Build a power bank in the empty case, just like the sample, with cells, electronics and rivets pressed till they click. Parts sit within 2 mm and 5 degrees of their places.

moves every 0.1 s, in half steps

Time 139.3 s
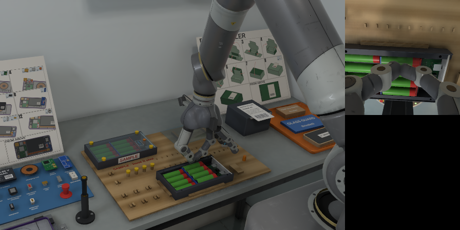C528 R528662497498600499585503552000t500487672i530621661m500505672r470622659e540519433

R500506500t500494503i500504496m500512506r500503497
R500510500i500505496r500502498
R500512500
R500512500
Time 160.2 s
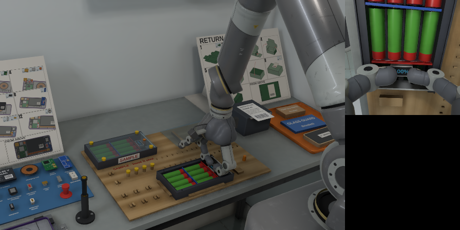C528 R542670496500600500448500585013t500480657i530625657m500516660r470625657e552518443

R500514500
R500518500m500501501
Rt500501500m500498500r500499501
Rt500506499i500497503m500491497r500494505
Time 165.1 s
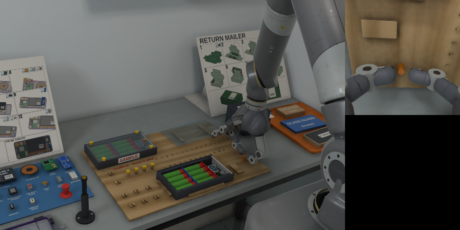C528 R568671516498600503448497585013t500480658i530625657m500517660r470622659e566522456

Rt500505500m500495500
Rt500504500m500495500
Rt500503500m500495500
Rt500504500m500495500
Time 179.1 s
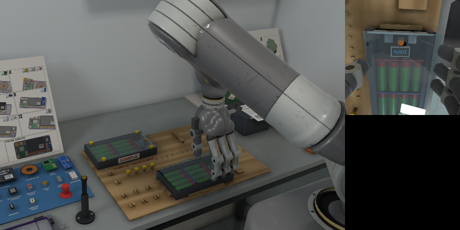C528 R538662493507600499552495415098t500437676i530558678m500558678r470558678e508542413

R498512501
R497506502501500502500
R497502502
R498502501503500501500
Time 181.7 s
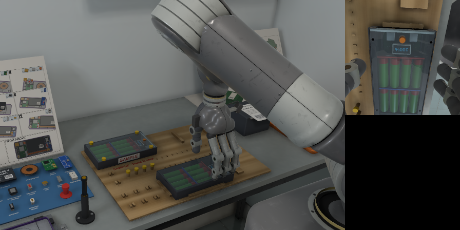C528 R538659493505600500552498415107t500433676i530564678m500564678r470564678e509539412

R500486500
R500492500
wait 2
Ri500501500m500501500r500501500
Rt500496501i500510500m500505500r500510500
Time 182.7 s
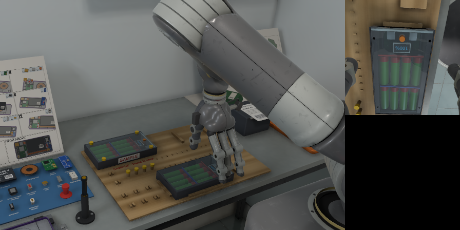C528 R538658493505600500552498415145t500416678i530606670m500584679r470606670e510538411

Rt500491498i500516489m500506499r500515489
Ri500507494r500509492
Ri500505496
Rt500503500i500506494m500496500
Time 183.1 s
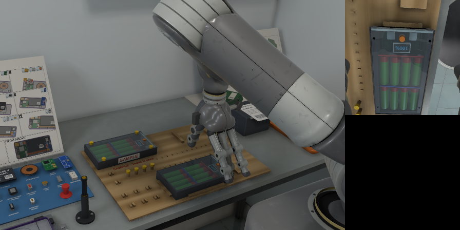C528 R538658493505600500552498415152t500408676i530620661m500591678r470623658e510538411

R496496500t500512500m500488500
R491492500
R479492500500504500500t500510499m500489499
R469494501500506500500t500508499m500489499
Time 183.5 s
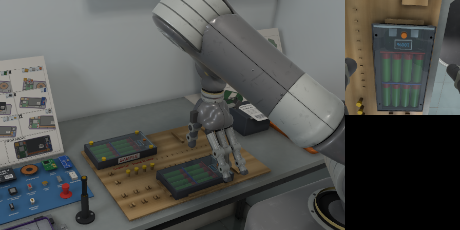C528 R535657493505600500551498414135t500420676i530620661m500578678r470624657e509539410

R459496500500506500500t500507500m500489500
R450498501498508501500t500506500m500488500
R443500500499510503500t500507500m500487500
R438500500499510503500t500507499m500488500
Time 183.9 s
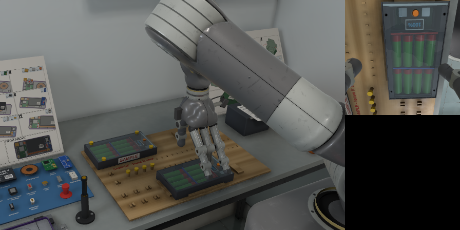C528 R524656493504600500545498411113t500427676i530619662m500563678r470624657e507542407

R436502499498510501500t500508499m500488500
R436504501498510501500t500508499m500488500
R437504503499510503500t500509500m500488496
R438504500499510503500t500509500m500488491
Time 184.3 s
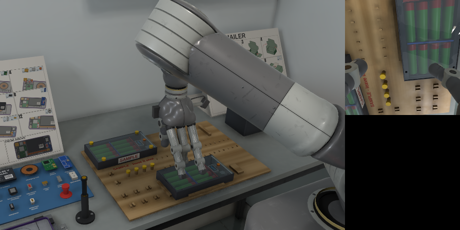C528 R510657493504600498538497408089t500436676i530619662m500549677r470624657e503547405

R440506499499510503500t500510500m500487484
R443508500499510503500t500510500m500488486
R450510501499508503500t500510500m500489491
R460510502499506503500t500512494m500489497
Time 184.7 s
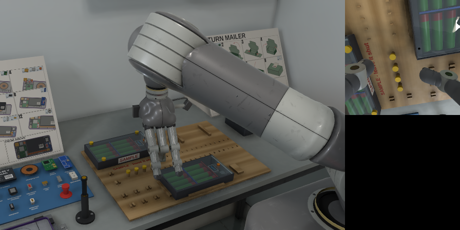C528 R497659493503600497531496405062t500447676i530619662m500533661r470624657e501552404

R470510500499504503500t500512489m500489499
R479510500501504502500t500512485m500488499
R487508501t500513487m500495500
R494506501t500510491m500495500
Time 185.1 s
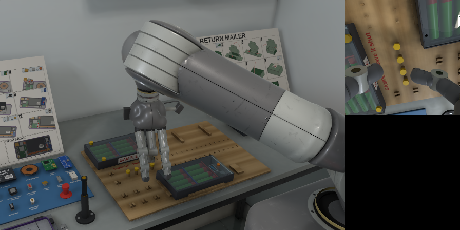C528 R492661493502600497528497404034t500463662i530619662m500520660r470624657e499555404

R498506501t500508496
R500504500t500505499
R500502500t500505501
Rt500508501
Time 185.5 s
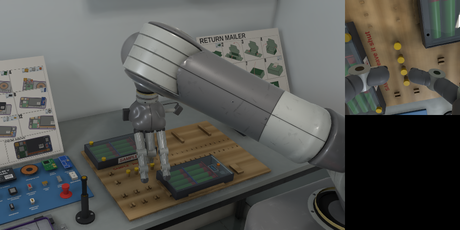C528 R492662493501600497528497404024t500470657i530619662m500518660r470624657e499555404

Rt500506500
Rt500506500
Rt500505500
Rt500501499m500497499
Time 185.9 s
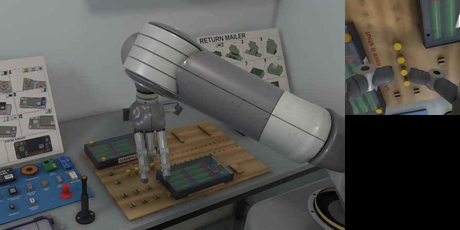C528 R492662493501600497528497404017t500477658i530619662m500518660r470624657e499556404

R500504500t500502500m500499500
R500514500t500504497i500504497m500492496r500498502
R500526500t500510495i500501500m500485492r500495504
R502534499t500501500i500505496m500502501r500501500
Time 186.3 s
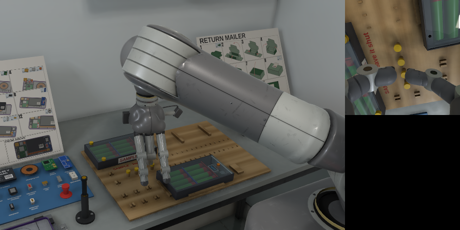C528 R492664493501600497528497404010t500480657i530621661m500513658r470624658e499557405

R500536500498500501500
R500526500
R501516502i500502498
hold
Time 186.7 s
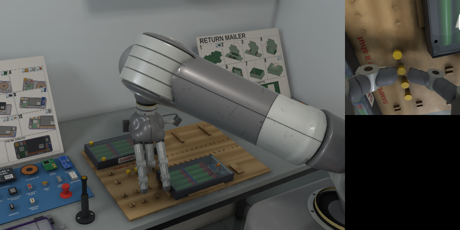C528 R492671493501600496528496404013t500481657i530624657m500517660r470625657e498561406

R500502500
hold
hold
Rt500505500m500496500
Rt500506500m500495500
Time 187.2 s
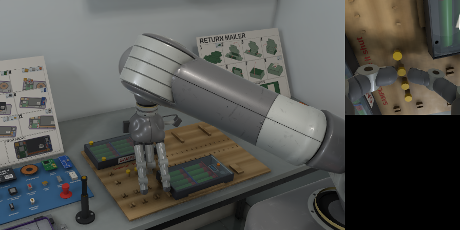C528 R492671493501600496528496404010t500482658i530625657m500516660r470625657e498561406

Rm500495500
Rt500504500m500495500
Rt500500499m500498499
Rt500501498i500496503m500495497r500497503
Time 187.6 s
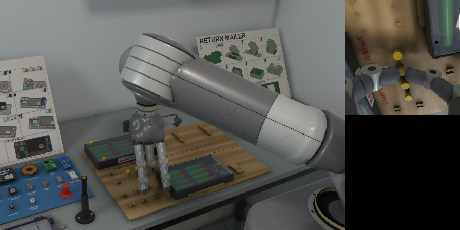C528 R492671493501600496528496404005t500484658i530625657m500513661r470625657e498561406

Ri500494505r500495504
Rt500503499i500493506m500495498r500495505
Ri500493505r500495504
Rt500504499i500492506m500494498r500493505
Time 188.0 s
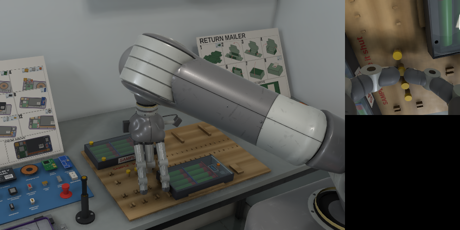C528 R492671493501600496528496404004t500484658i530616664m500512660r470619662e498561406

Rt500505498i500492506m500493497r500493505
R500498500i500493505r500492506
R500486500t500506497i500492505m500492496r500492505
R500468500m500491495r500492505
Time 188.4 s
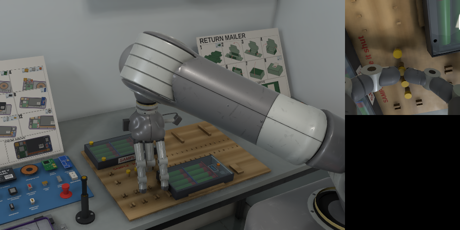C528 R492669493501600496528496404004t500485658i530607670m500512660r470609669e498560406

R500440500t500507496i500494503m500490494r500493504e508472486
R506418499i500494503m500489494r500492504
R532412496t500508496i500493504m500488494r500492504
R561420494i500493503r500492504
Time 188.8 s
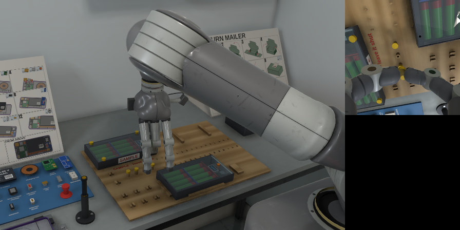C528 R496651493501600497528497404004t500485658i530600674m500512660r470600673e501550403

R587444492
R604468492i500496502m500488493r500496502
R611486490
R613498489
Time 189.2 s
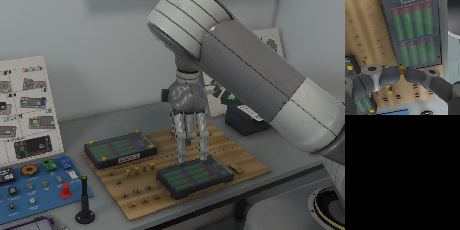C528 R519645491500600497528497404004t500485658i530596676m500512661r470596676e508538402

R613512489
R610524491
R604536490
R595548490
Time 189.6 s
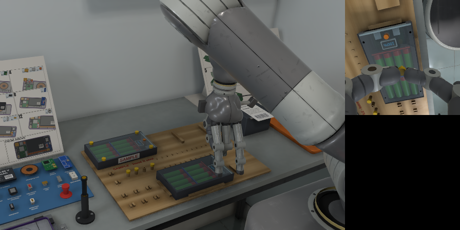C528 R543651488500600496528496404004t500485658i530595676m500512661r470595676e512534409

R570554493
R542554497
R520540498
R508524498
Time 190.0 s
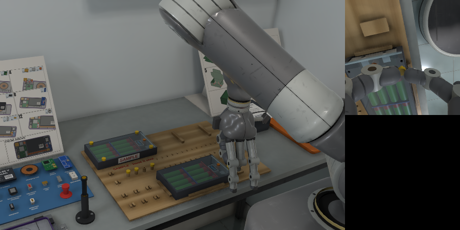C528 R552662487501600496528496404004t500485658i530595676m500512661r470595676e512537417

R502512499
R500506500
hold
R500500500
hold
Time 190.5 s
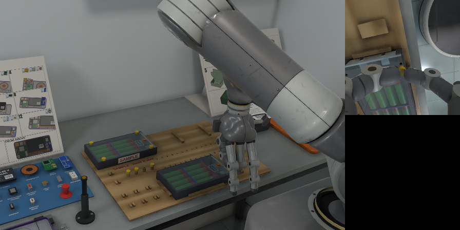C528 R552663487501600496528496404004t500485658i530595676m500512661r470595676e511539418

hold
hold
R501504502501500502500
R501506502
R500506500
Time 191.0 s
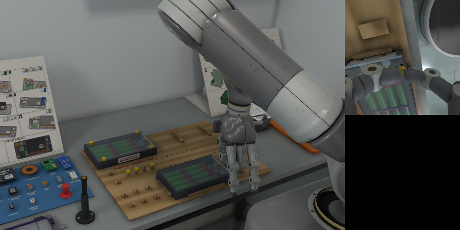C528 R552664488500600497528497404004t500485658i530595676m500512661r470595676e512539419

R499506498
R500508500
R500508500
R500508500
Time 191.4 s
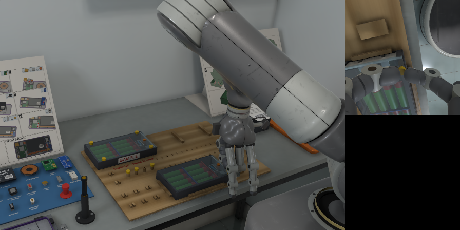C528 R552665488500600497528497404004t500485658i530595676m500512661r470595676e511540419

R500508500
R501508502
R501506502
hold
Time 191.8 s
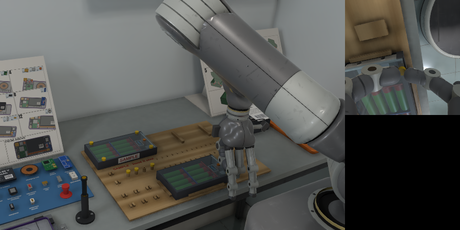C528 R552667488500600497528497404004t500485658i530595676m500512661r470595676e511541420

hold
R500504500t500509494i500501499m500485491r500501500
R500510500t500515490i500504498m500476484r500503499
R500514500t500519487i500502499m500470478r500502499
R500518500t500520487r500499500
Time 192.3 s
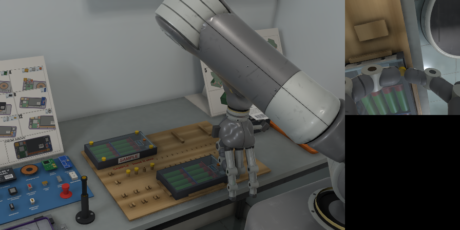C528 R552667488500600497528497404004t500485658i530597675m500513660r470598675e511541421

R502522499t500519487i500498501m500469478
R502526499r500498501
R502526499i500498501
hold
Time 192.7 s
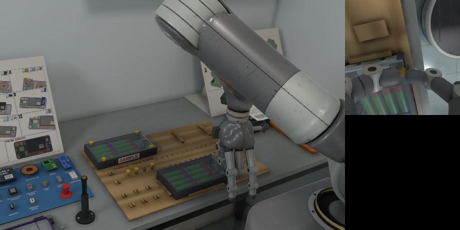C528 R552668488500600497528498404005t500485657i530596676m500513659r470596676e510542421

hold
R502512499t500515492m500475486
R502502499t500505497m500490496
R502502499t500499500m500501500
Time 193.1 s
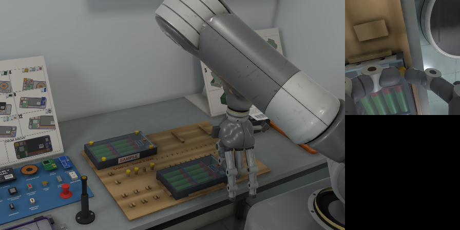C528 R552668488500600497528497404004t500485657i530596676m500513659r470595676e511541421

R500498500t500498500m500502500
R498486501t500497500m500504500
R488474500500498500500t500497500i500506497r500506497
R458472498500496500500t500497500i500516491r500516491
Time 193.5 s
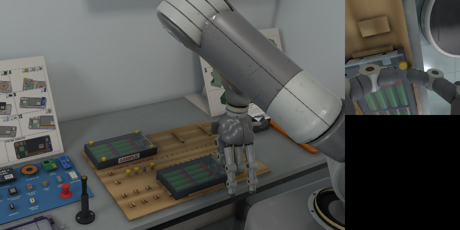C528 R551665488500600497529497404009t500483657i530596676m500516659r470596676e511539419

R423476497500492500500i500517490r500517491
R401482498500490500500i500516490m500501501r500516490
R392488499500488500500t500499501i500513490r500515489
R387492499500488500500i500511492r500511491
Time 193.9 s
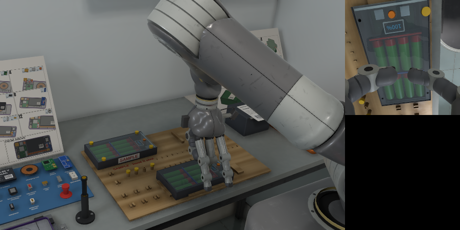C528 R527660487501600497537497407013t500481657i530617662m500517660r470618662e508540408

R386496497500488500500i500508493r500508493
R386498497500488500500i500505496r500504496
R386498497500488500500
R387500499500488500500
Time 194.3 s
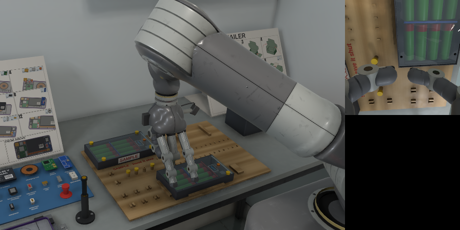C528 R501659487502600497545496411013t500480658i530624657m500517660r470624657e504545401

R392502499501488502500
R408504499499490503500r500501500
R430506498499492503500
R457508501
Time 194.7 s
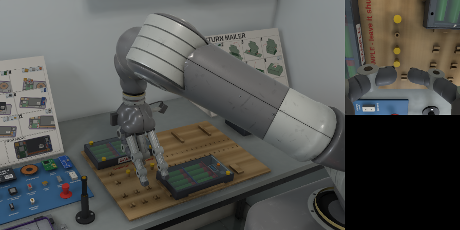C528 R483661486502600497551496414013t500480658i530624657m500517660r470626656e501551400

R477508499501498502500
R491506500
hold
R501502502
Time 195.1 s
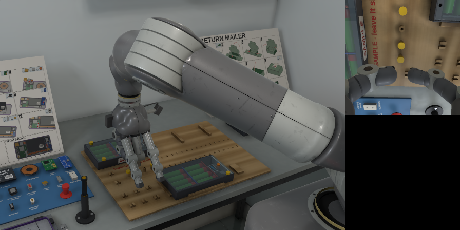C528 R481662487502600497552497415013t500480658i530624657m500517660r470625657e500553400

hold
R500500500
hold
R500502500
R500514500
R502526499
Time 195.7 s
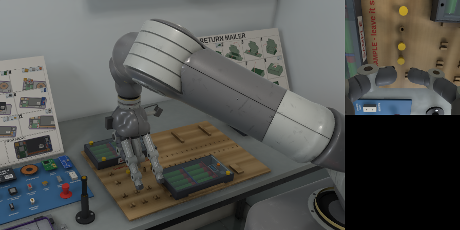C528 R481664486502600497552497415013t500480658i530624657m500517660r470625657e500554401

R501534502
R501534502
R500526500
R502516499
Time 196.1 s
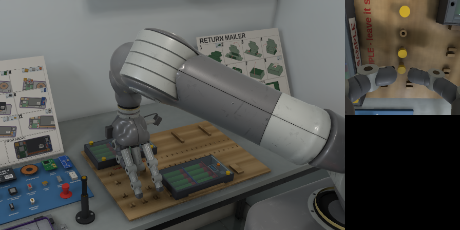C528 R481670487502600497552497415013t500480658i530624657m500517660r470625657e498557402

R502508499
hold
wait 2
Rt500505500m500495500
hold
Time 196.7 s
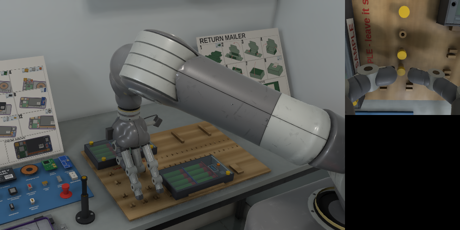C528 R481671487502600497552497415012t500481658i530624657m500516660r470625657e498558402

Rt500505500m500495500
Rt500499500m500495500
Rt500500499m500499499
Rt500502498i500498502m500495497r500498501
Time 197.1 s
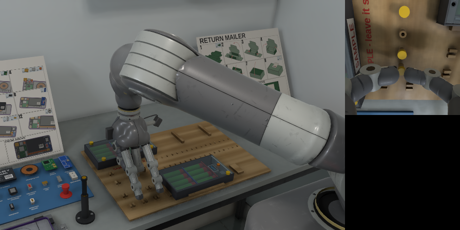C528 R481671487502600497552497415006t500483658i530624657m500512661r470625657e498558402

Ri500494505r500496503
Rt500503498i500493506r500495504
Rt500504498i500492506m500495498r500498502
Ri500492506r500499500
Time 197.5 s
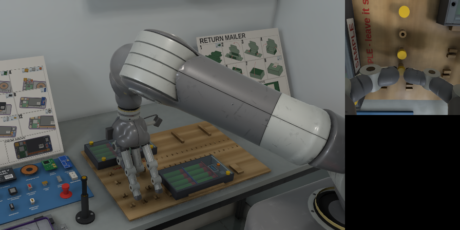C528 R481671487502600497552497415005t500483658i530619662m500512660r470616664e498558402

Rt500505498i500492506m500494497r500499500
R500492500i500492505m500493497r500499501
R500476500t500506497i500492505m500492496r500501500
R517464493500492500500t500506497i500493504m500491495r500501499e508476486
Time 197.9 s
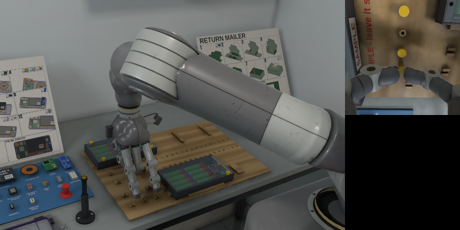C528 R481669486502600497552497415004t500484658i530608669m500512660r470612667e499556401

R547462478500480500500t500507497i500493504m500490495r500499500
R571466463500472500500t500507496i500493504m500489494r500496503
R587476456500466500500t500508496i500493504m500488494r500493505
R594486452499462498500
